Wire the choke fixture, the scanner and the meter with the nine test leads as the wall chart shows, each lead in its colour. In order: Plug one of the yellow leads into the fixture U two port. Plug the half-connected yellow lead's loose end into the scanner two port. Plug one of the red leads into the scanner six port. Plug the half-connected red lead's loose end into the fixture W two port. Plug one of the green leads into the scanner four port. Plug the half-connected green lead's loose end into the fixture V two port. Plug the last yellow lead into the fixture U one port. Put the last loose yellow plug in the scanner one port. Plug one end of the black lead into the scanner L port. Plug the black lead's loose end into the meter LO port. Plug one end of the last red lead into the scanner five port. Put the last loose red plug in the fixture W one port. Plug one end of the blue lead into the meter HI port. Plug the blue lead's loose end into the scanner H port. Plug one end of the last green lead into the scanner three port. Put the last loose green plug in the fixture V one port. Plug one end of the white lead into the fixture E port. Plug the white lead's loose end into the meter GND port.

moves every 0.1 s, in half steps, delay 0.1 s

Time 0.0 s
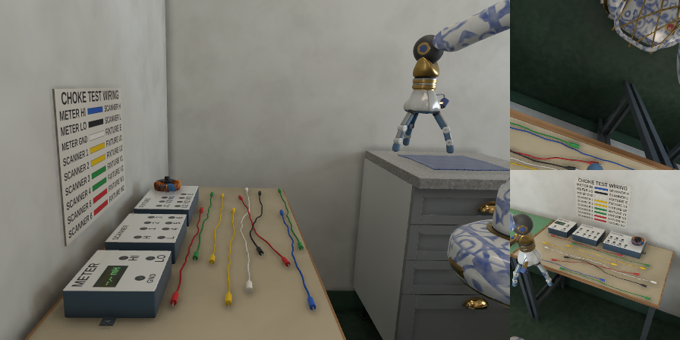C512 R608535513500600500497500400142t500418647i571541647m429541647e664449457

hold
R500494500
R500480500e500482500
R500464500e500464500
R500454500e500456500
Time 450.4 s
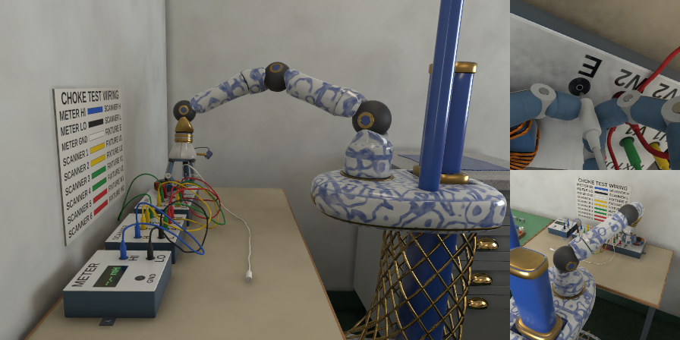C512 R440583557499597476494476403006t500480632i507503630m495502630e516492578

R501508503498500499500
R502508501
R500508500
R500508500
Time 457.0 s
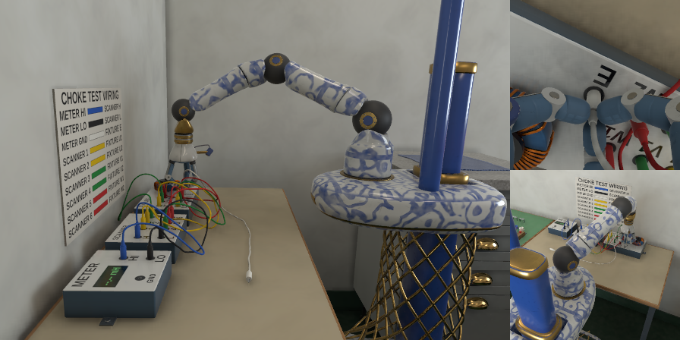C512 R441583559499600499494499400007t500487632i509505632m490505632e514485569

R502500501t500496501i503502501m497502501
R502490501t500491501i509505501m491506501
R502474501t500488500i512507500m485509500
R500452500t500491501m489506500
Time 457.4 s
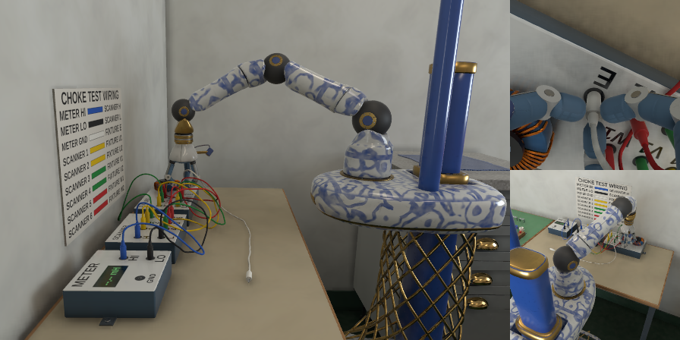C512 R441582559500600499494499400020t500480633i515508633m485509632e515484569

R500430500t500495500m494503500
R504408500t500499500
R509392500501504498500
R521400493501524498500
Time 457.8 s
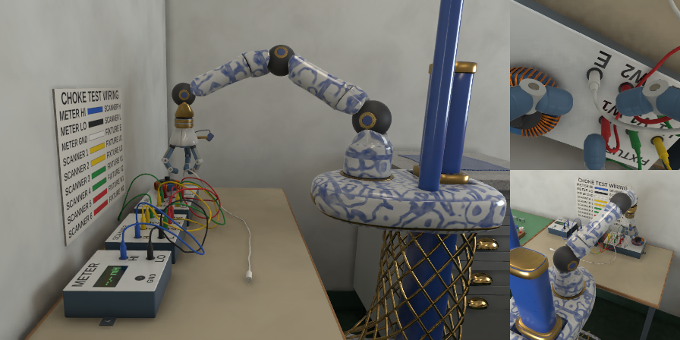C512 R442564559499600499494499400038t500473633i523513632m476513632e520475568

R531416482500544500500
R544446466500556500500e539446481
R551472452500564500500
R553490444500568500500
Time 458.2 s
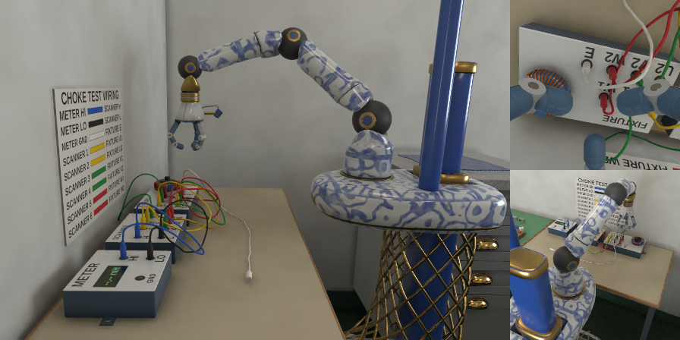C512 R449549554499600500460500408038t500473632i523513632m476513632e529462563

R551500443498568499500
R547504447498570499500
R546506449500572500500
R546506449500572500500
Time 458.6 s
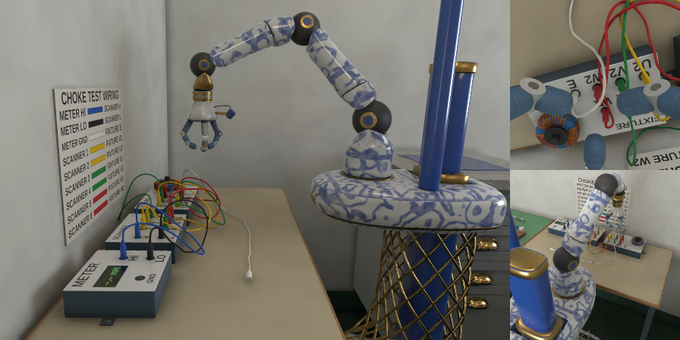C512 R460549541500600500419500441038t500473632i523513632m476513632e535454554

R545506451499570502500
R543506450499572502500
R543506450498574499500
R542506452498574499500
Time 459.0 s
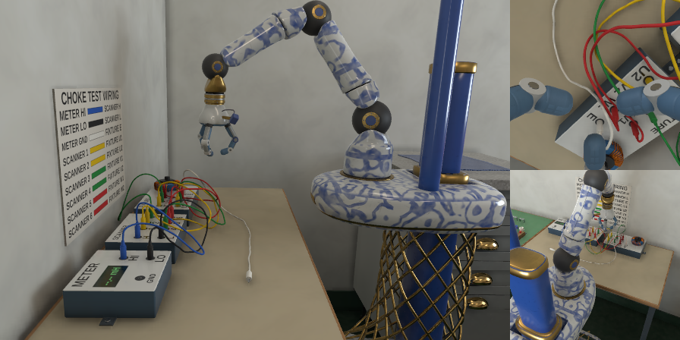C512 R470550530499600501400499492038t500473632i523513632m476513632e541448546

R544508453499574502500
R544506453499572502500
R543506450500572500500
R544508448500572500500
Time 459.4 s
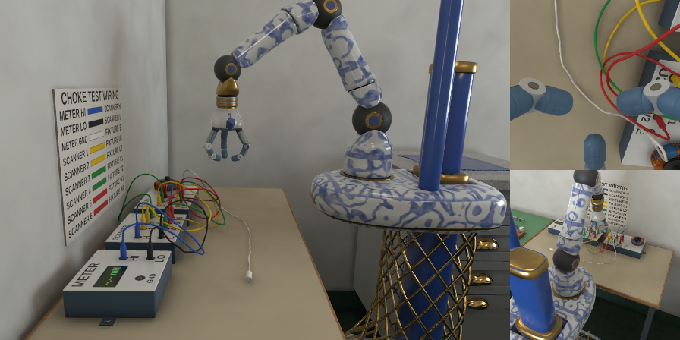C512 R479552519500600501412499547038t500473632i523513632m476513632e546445538

R545508446499572502500
R547506447499570502500
R548506446499568502500
R549508442499564502500
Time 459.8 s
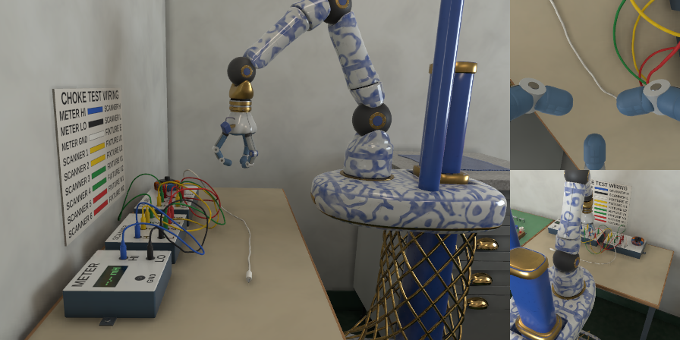C512 R489553507500600501449499586038t500473632i523513632m476513632e552443532

R549508442500558500500
R546506449500550500500
R538506456497538501500
R527504469497524501500
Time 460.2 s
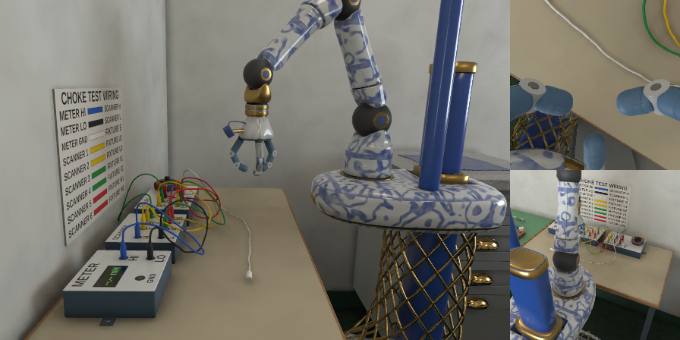C512 R500555495500600502488498599038t500473632i523513632m476513632e556442527

R516502481500512500500
R508502493501506498500
hold
hold
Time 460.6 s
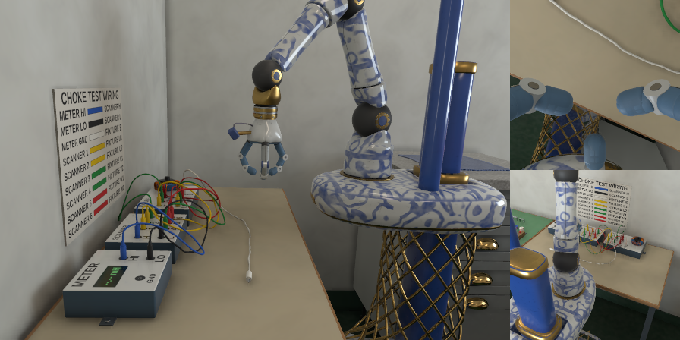C512 R503556491500600502497498600038t500473632i523513632m476513632e556442526

R500498500
B501506500
B503516500
B504526500
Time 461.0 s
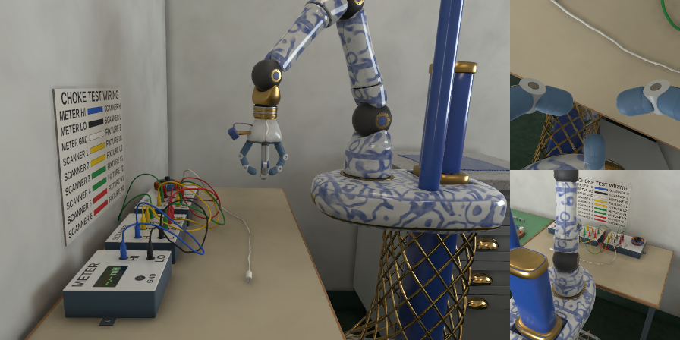C512 R503555490500600501497499600038t500473632i523513632m476513632e556442523

B506535501
B507541501
B508545501
B508547501
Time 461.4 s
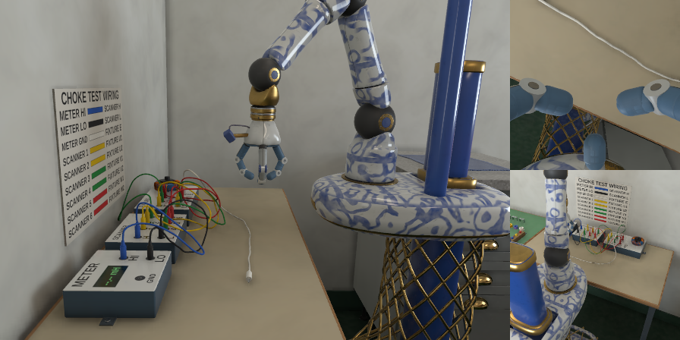C512 R501556473500600502497498600038t500473632i523513632m476513632e553442506

B508548501
B508543501
B507536501
B505529500
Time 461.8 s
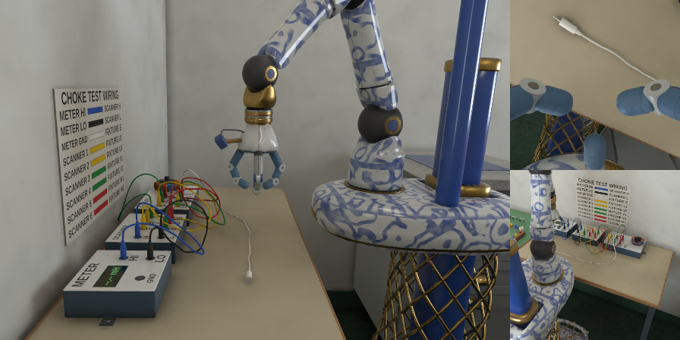C512 R498556452500600502497498600038t500473632i523513632m476513632e550442486

B503519500
hold
hold
hold
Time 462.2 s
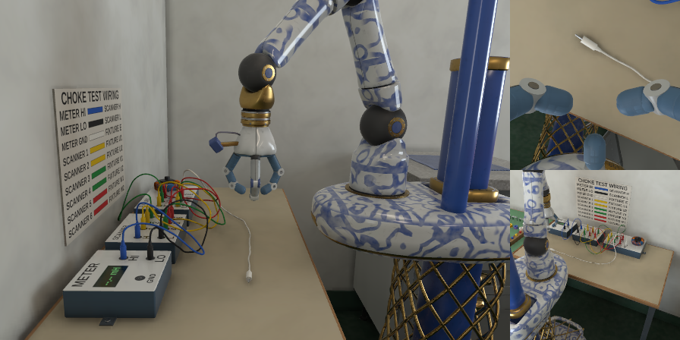C512 R497556446500600502497498600038t500473632i523513632m476513632e550442482

hold
R500510500
R499526502
R500548500
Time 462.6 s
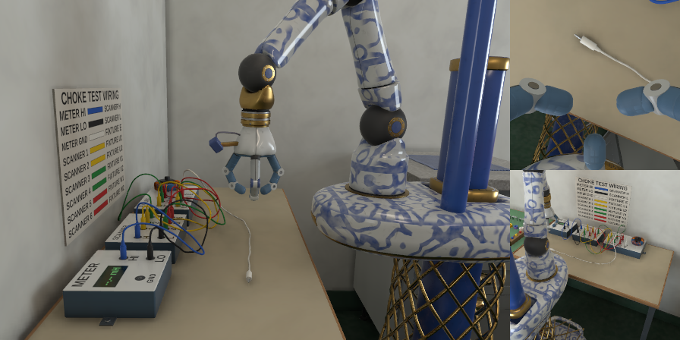C512 R497557446500600502497498600038t500473632i523513632m476513632e548443481

R498568499
R498590499
R498604499
R498596499
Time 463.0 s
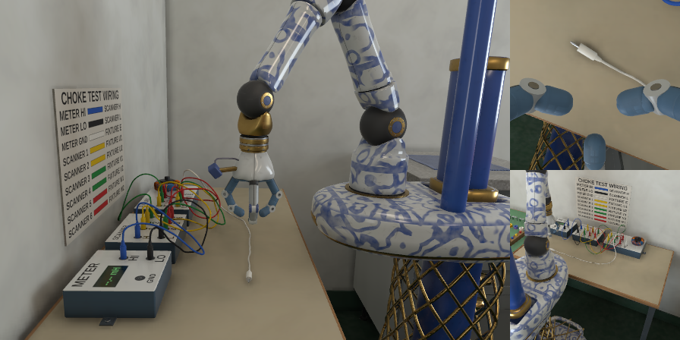C512 R497575446501600502497498600038t500473632i523513632m476513632e536450475

R500578500
R500552500
R500532500
R500514500
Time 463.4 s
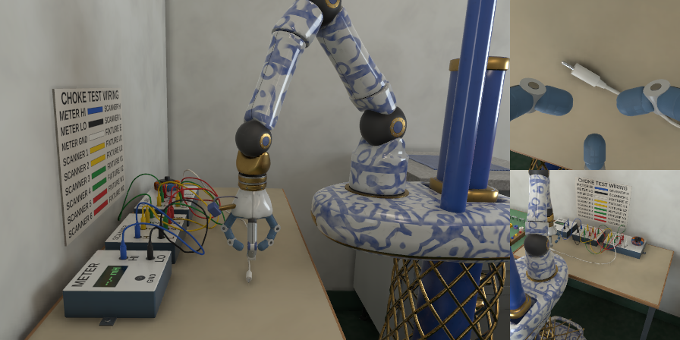C512 R496590446501600502497498600038t500473632i523513632m476513632e528457469

hold
hold
R500500500
R501504498
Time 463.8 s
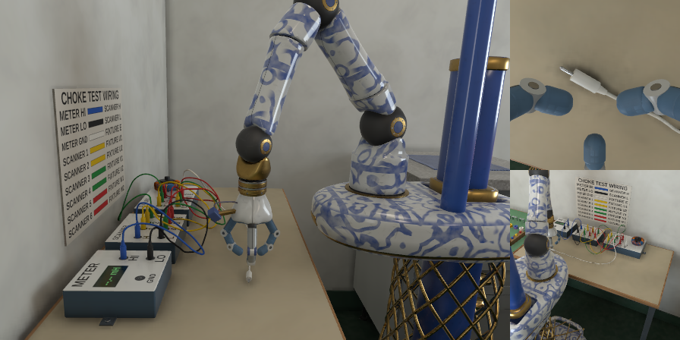C512 R496591446500600502497498600038t500473632i523513632m476513632e528457469

R501508498500502500500
R499508497500504500500
R499508497
R499508497500502500500
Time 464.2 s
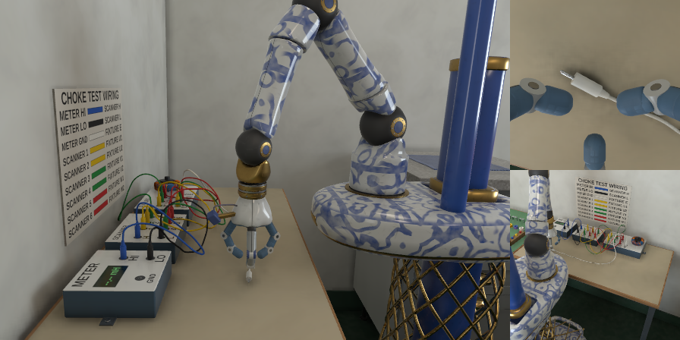C512 R496593446500600502499498600038t500473632i523513632m476513632e527458468

R500508496
R500510496500502500500
R499510497500504500500
R501508498
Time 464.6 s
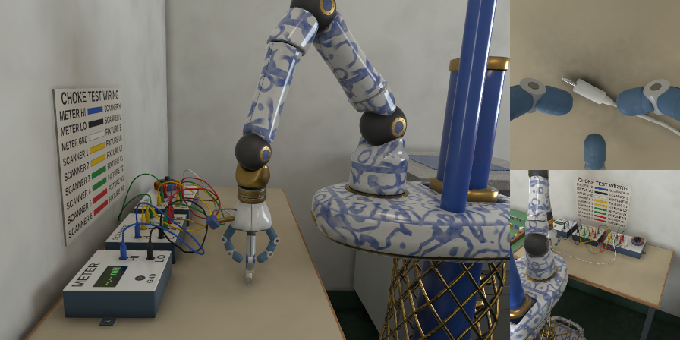C512 R496595445500600502501498600038t500473632i523513632m476513632e526460466

R501508498499502502500
R499508497
R499508497500502500500
R501510498
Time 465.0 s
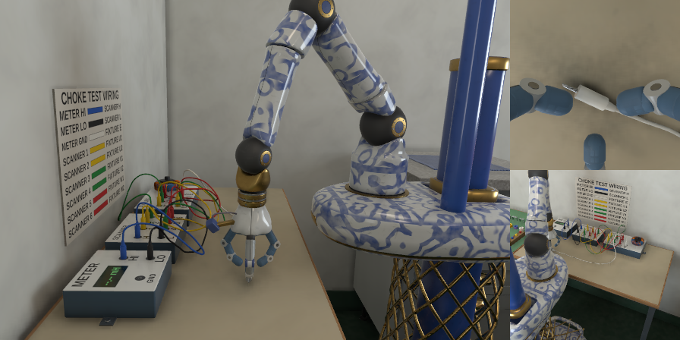C512 R496597444500600502502498600038t500473632i523513632m476513632e525461465

R500510500
R500510500
R500510500
R500510500
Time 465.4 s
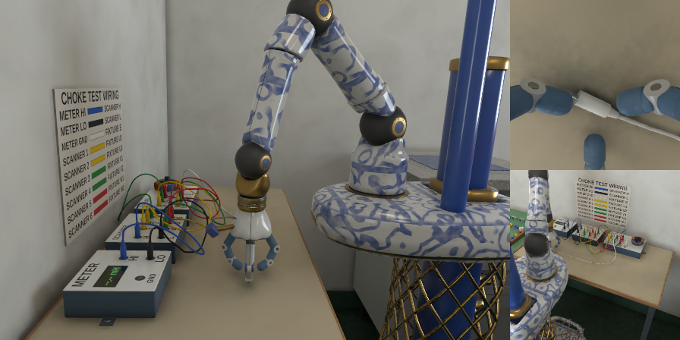C512 R496600444500600502503498600038t500473632i523513632m476513632e524463464

R500510500
R500510500
R500510500
R500500500
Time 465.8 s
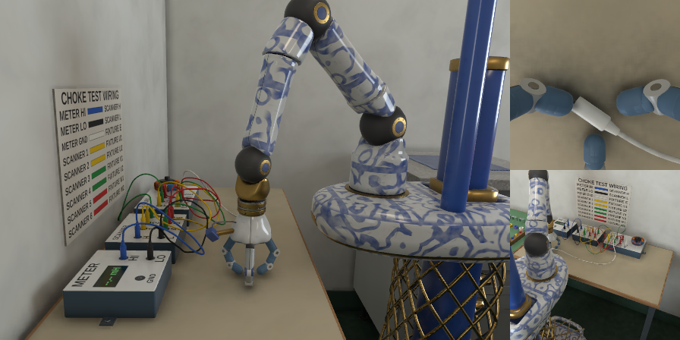C512 R496602444500600502503498600037t500474631i523513632m476513632e523464463

Rt500499502
hold
hold
hold
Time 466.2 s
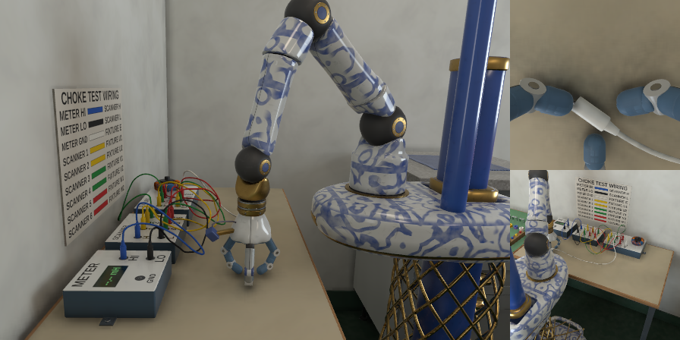C512 R496601444500600502503498600038t500473632i523513632m476513632e523464463

Rt500499501
Rt500500501
R501502503497502501500t500505500i496498500m504498500
R501506503493504501500
R501506503492506498500m504498500
R502508505494506499500t500498501i496498500m504498500
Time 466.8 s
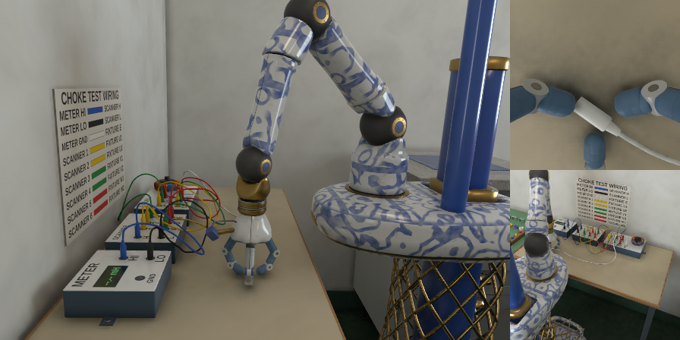C512 R496602444499600498505502600031t500476632i520512632m479512632e522464466

R502508505496506500500i496498500m504498500
R503508504494504499500i496498500m504498500
R501508503494504499500i496498500m504498500
R501506503i496498500m504498500
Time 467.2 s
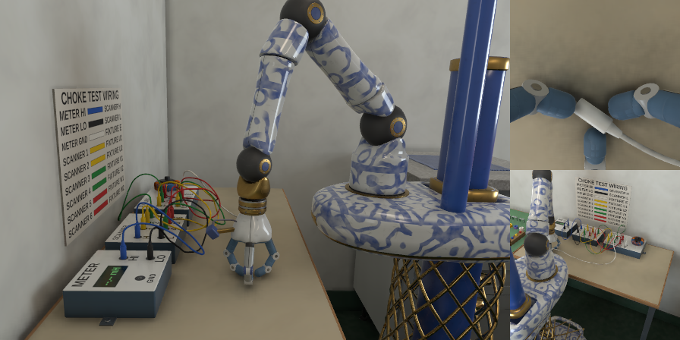C512 R496602444499600493508507599026t500475630i516510632m484510632e520464469

Ri496497500m504498500
Ri500499500m504497500
Ri501500500m504497500
Rm504497500
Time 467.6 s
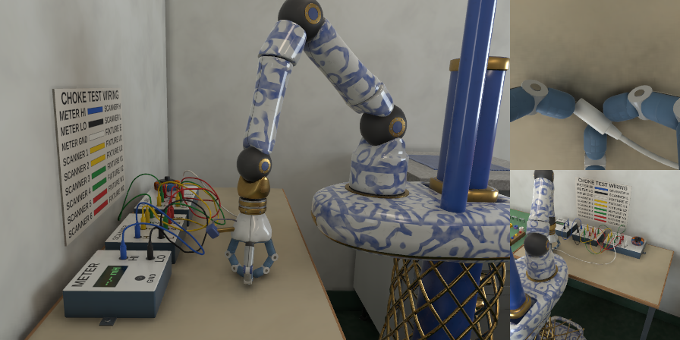C512 R496602444499600492509508599021t500475630i514508633m488507633e520464469

R501500503m504498500
R501490503t500501502i498499499m501500499
R502482501
R502476501
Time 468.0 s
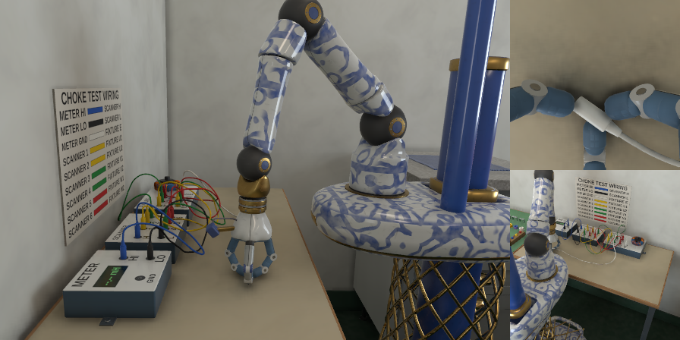C512 R496601444500600493509507599020t500475632i515508633m490506633e521462470

R500482500
hold
hold
hold
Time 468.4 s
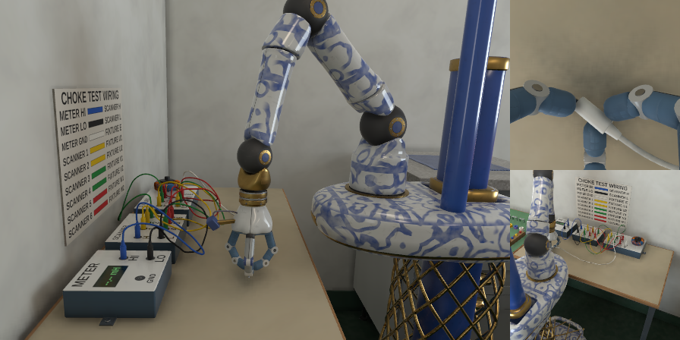C512 R496598444500600493509507599019t500475633i514508633m489506632e523461471

R500498500
R500494500t500504498i495497497m505497497
R500492500t500509495i488494491m512493491
R500492500t500514492i482490486m518490485
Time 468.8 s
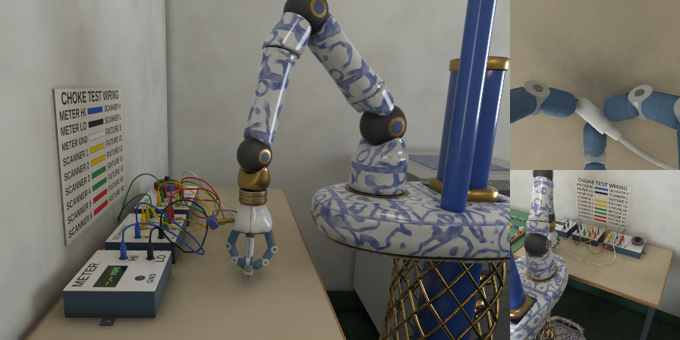C512 R496597444500600493509507599015t500478631i513507631m491504631e523460471

R500490500t500513492i481490484m518491484
R499490502t500513492i482491486
R501492503t500514492i484490488m516493488
R500492500t500509497i488492492m509498494
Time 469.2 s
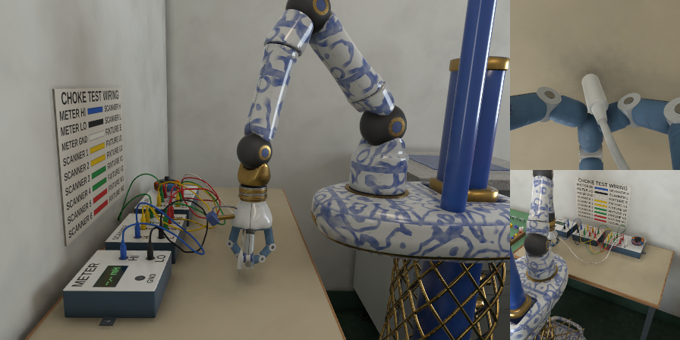C512 R496595444500600493509507599000t500486627i506505627m498498626e524459472

R500490500t500509497i486490490m514496491
R500494500t500500505i505501504m492508505
Rt500499505m494506505
Rt500501504m493507504
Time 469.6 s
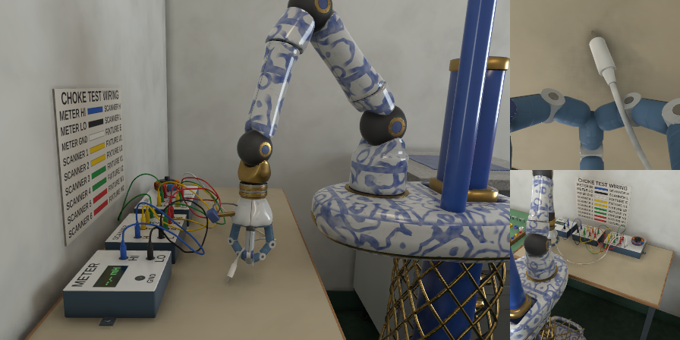C512 R497594444500600493509507599004t500487631i508505631m494502630e525458472

Rm496504502
R500502500t500502500
R500506500
R500506500t500495499i504503500m495503500
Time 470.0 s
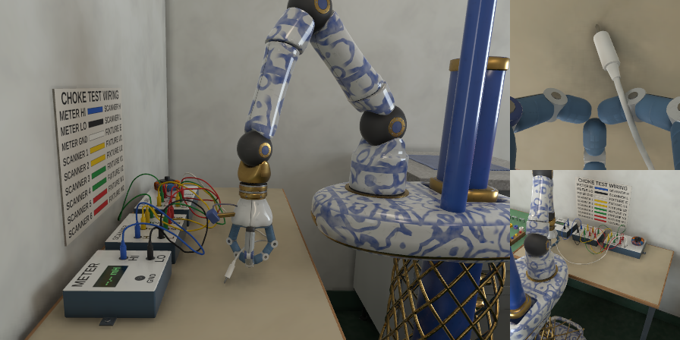C512 R496594444500600493509507599007t500488633i510506632m490506632e525458472

Rt500490500i509506500m491506500
Rt500485500i513508500m486508500
Rt500483502i516509502m484509502
Rt500485506i517509509m483509509
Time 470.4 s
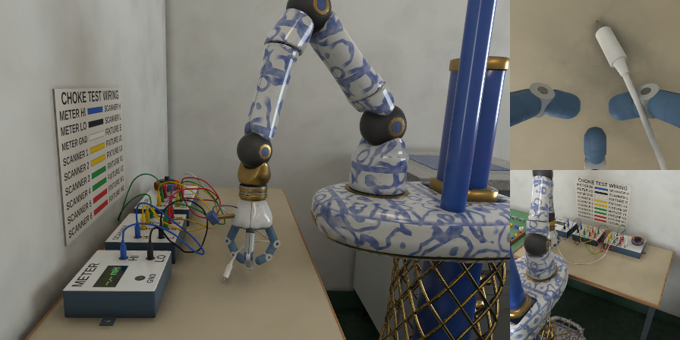C512 R496595444500600493509507599035t500474633i522513633m478513633e524459472

Rt500484513i514508513m486508513
Rt500484511i514508510m486508510
Rt500483507i516509506m484509506
Rt500485502i514508502m486508502
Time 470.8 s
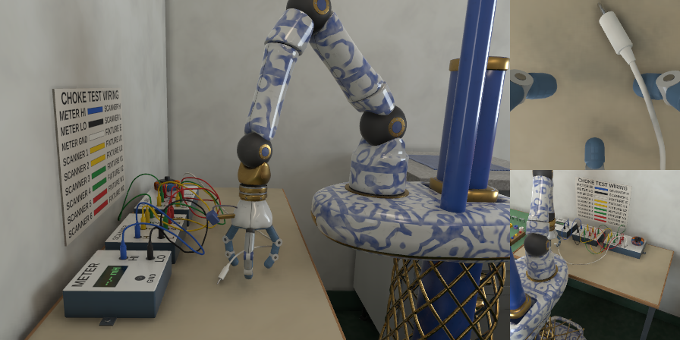C512 R497595444500600493509507599077t500454646i540523645m460523645e524459472

Ri510506501m490506501
Rt500493500
Rt500497500
R500496500
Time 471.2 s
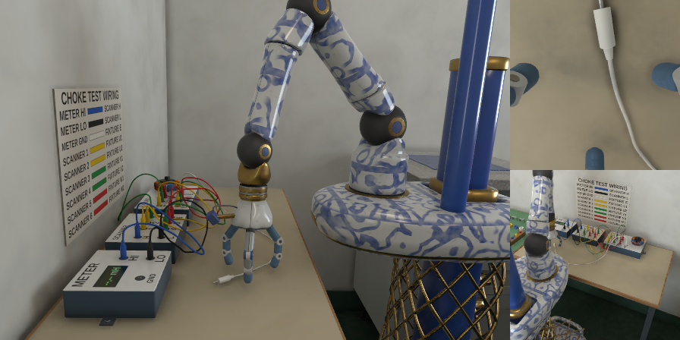C512 R496595444500600493509507599099t500442647i550529646m450529646e524459472

R500486500
R500474500
R502464501
R502458501
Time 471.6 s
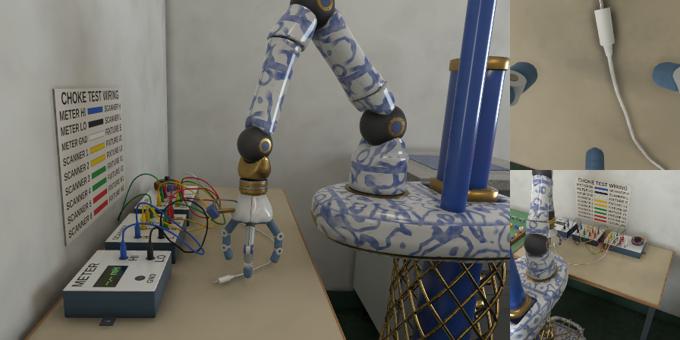C512 R497589444499600493509507599099t500442646i550529646m450529646e528455474

R499456502
R500460500
R500470500
R500480500
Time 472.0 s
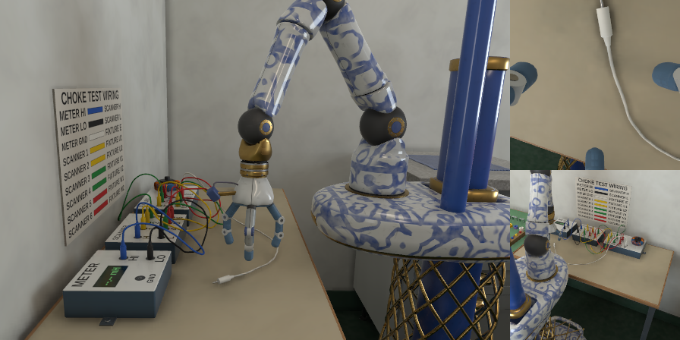C512 R497581444499600493509507599099t500442646i550529646m450529646e534451477

hold
hold
hold
R492506498t500506500i495497500m505497500
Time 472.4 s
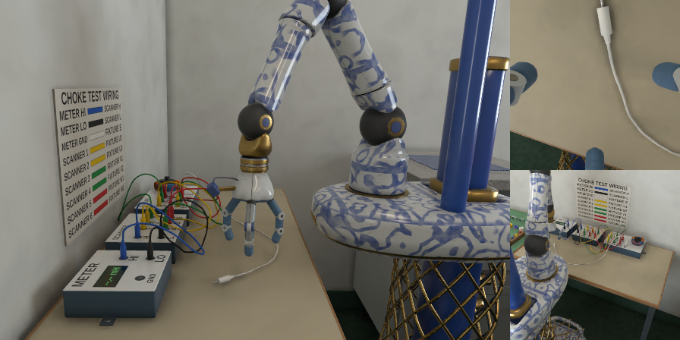C512 R497580444500600493509507599099t500442646i550529646m450529646e534450477

R484514496t500512500i490494500m510495500
R475526492500506500500t500512500i489494500m511494500
R467532490503516499500t500508500i489494496m511494497
R473524491504540497500t500508495i490494491m510494492
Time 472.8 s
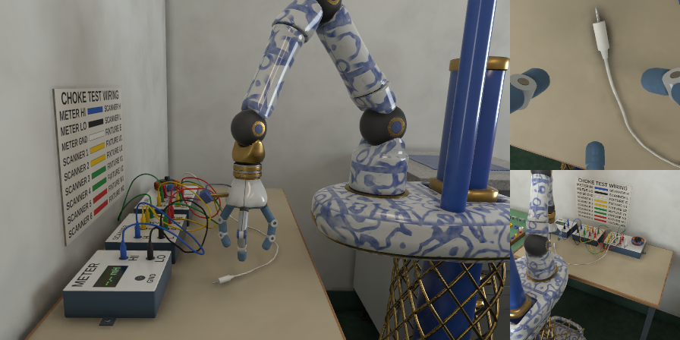C512 R491585443500600494515506599075t500454647i539523646m461523646e529455474

R485514495506564496500t500510491i489494487m511494488
R490510497508574497500t500511488i490494490m510494489
R491508496507574499500t500512490i494497494m509495493
R488510496507562499500t500509494i496498498m503498497e514514446
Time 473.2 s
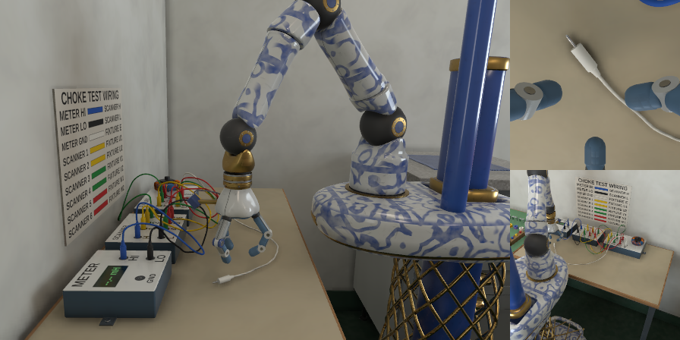C512 R489588442501600498563501578047t500467635i527516633m474515633e529458465

R487510495506546501500i497498500m503498499e514518446
R487512494504524502500t500501503i495497498m505497498e505518462
R487514495t500491505i499499500m502499500e496516478
R491508500500500500500t500497500i500499500
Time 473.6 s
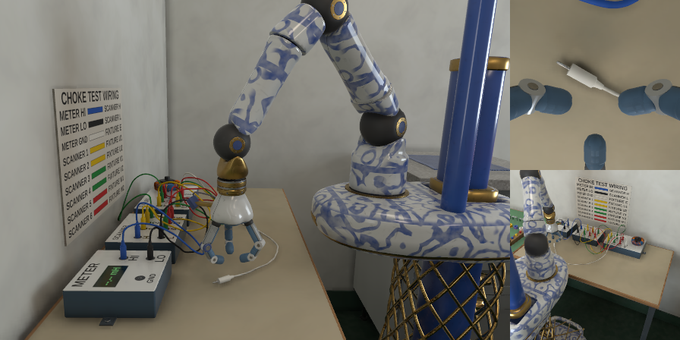C512 R486591441501600501578498562038t500470636i523513632m478513632e530461457

R496502500t500504496i499499500m501500500
Rt500506496i500500501m499501500
hold
hold
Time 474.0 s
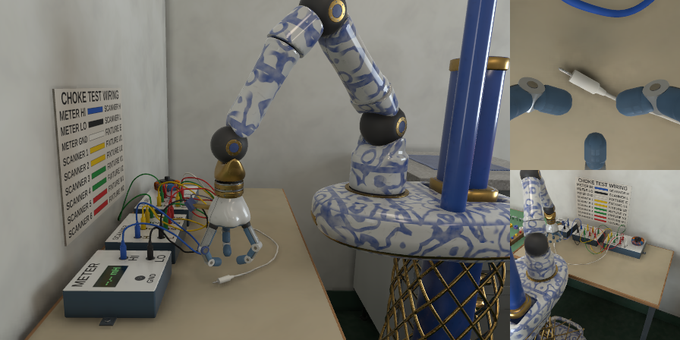C512 R485591441501600501578498562038t500473632i523513633m477514632e529462456

R500504500
R498508499500502500500
R496508498e503510486
R498508499500502500500e505510482
R499508497e501508485
